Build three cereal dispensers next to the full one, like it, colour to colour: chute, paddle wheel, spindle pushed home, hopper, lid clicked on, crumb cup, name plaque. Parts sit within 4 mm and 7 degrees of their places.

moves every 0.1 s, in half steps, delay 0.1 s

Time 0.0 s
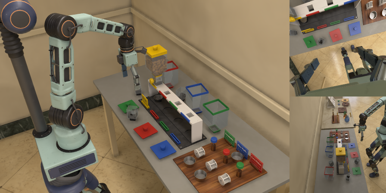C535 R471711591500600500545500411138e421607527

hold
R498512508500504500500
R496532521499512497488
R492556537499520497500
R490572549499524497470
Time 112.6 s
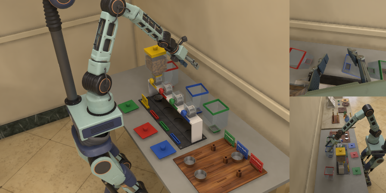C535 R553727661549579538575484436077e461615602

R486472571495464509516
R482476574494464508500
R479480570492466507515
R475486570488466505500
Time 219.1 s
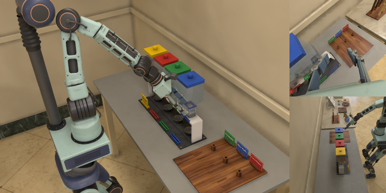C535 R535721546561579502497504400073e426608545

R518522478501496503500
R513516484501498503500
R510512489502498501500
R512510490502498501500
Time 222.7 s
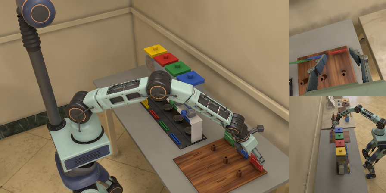C535 R613772517544587522545500411087e508665508

hold
R510516503
R519532508500502500500
R522538509
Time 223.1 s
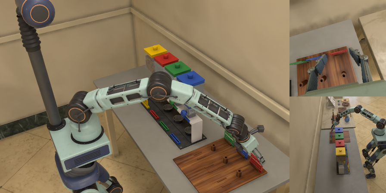C535 R615775517544587522544500410087e509669508

R518532509
R510518503
hold
R500500500500500500500
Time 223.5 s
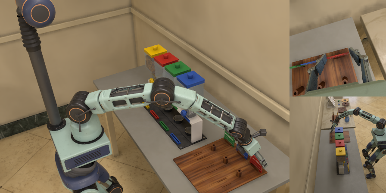C535 R617780519545587522544500410087e511674510

R500500500500500500487
hold
hold
hold
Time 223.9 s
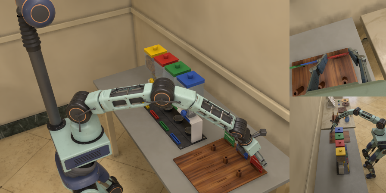C535 R617780519544587522544500410079e511674510

hold
R500500500500500500494
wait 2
R496478500
R487458500
R456454502502500501500
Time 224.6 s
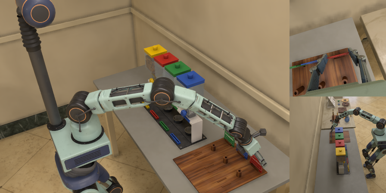C535 R617777519545587522544500410079e509669509

R424464503504498502500
R405464504504496500500
R400466506504496500500
R399470508506498501500
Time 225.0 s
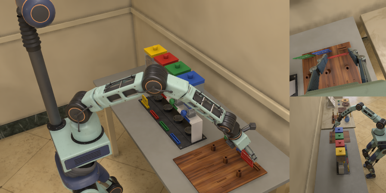C535 R600768519545586524545501411079e499650502

R395476511506498501500
R394484517506496501500
R395496524506496501500
R396502527505496503500
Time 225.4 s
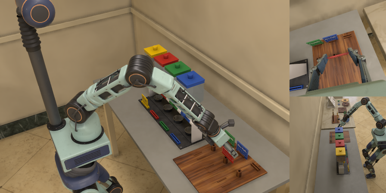C535 R577764522545585528546504411079e486638491

R399502528507496504500
R399502533508498502500
R397504537506498501500
R403504542505498503500
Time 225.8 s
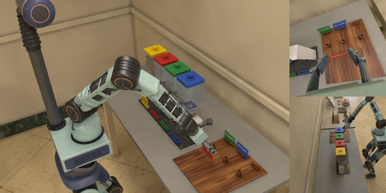C535 R555764529545584532547508412079e476635480

R406504550505498503500
R415504559505498503500e487514468
R429506571505498503500
R452506588504500505500
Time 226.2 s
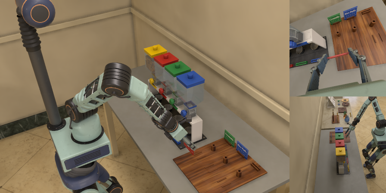C535 R535765541543583535548512413079e473637473

R472506601503500504500
R476506607503500504500e558518553
R475504604e555520554
R469502599501500503500e552518561
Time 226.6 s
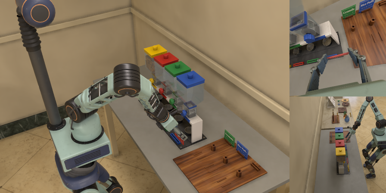C535 R528766562541584536547515413079e485641484

R461502599e550518569
R454502596499500502500e545518573
R446502594e541520580
R441502587497500501500e537520585
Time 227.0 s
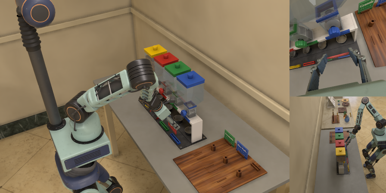C535 R519767584540584536547515413079e495644500

R434502583e531520588
R429504576497502501500e523518593
R423504570497502501500e518520600
R422504567496502500500e510520607
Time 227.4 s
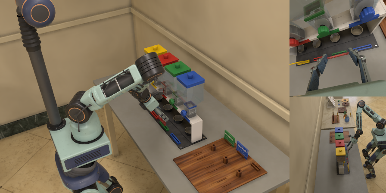C535 R503768602540585533546513412079e501649522

R428504568492502498500e501520611
R464504582492500498500e494520603
R504504595494500499500e491520586
R524508587496500500500e494524563
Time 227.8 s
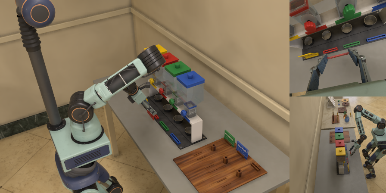C535 R492768619542586528545507411079e501653544

R525514569498500499500e496530550
R517526541e503532533
R508532515501500498500e507530522
R504524502e507522508
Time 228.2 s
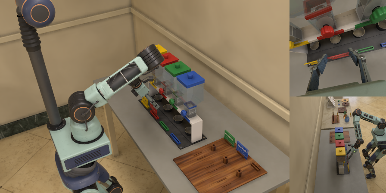C535 R496773632542587526544505410079e501659553

R500508500
hold
R500498500
hold
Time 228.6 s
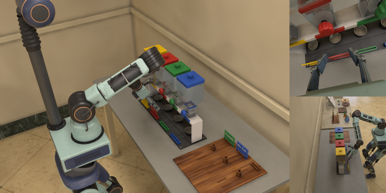C535 R496775632543587526544505410079e501661553

R500506500499500502500
R500512500
R500514500
R501510498
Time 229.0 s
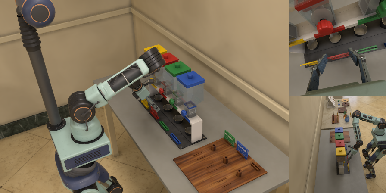C535 R496777632542587526544505410079e502662553

R502506496
hold
R500504500496502498500
R499508502495502497500
